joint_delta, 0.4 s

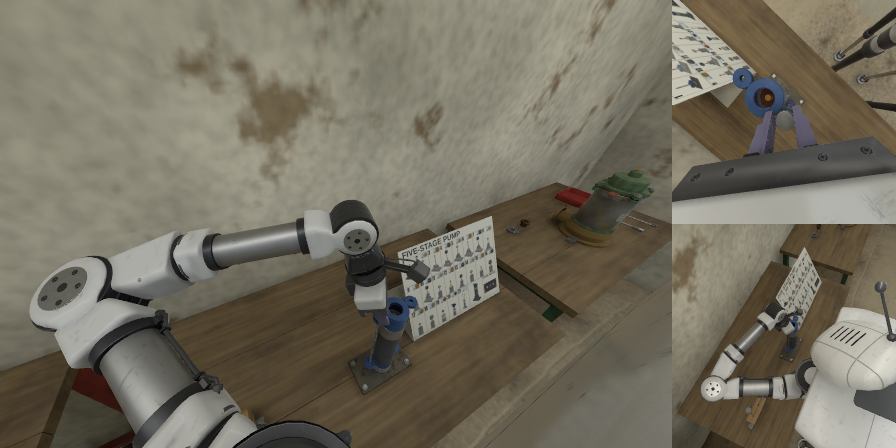R joints -34 97 69 140 64 79 16, 430 -235 316, -18 -26 -95, -82 57 0, 25. Torso joints 671. Base. Camera 247 -38 735, 71 -35 -61, -44 -90 0

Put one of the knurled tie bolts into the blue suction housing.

R504500505499500498497515 B500500500
